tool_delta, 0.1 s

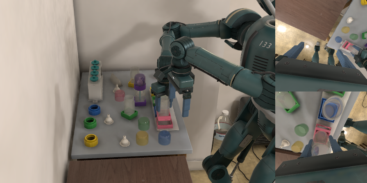R 111 861 1329, 0 100 0, 85 0 53, 51. L 138 671 1051, 0 100 0, -28 0 96, 110. Base. Camera 962, 0 51 86, 100 0 0

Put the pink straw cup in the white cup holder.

R498505511499500501490 L500500500 B500500500
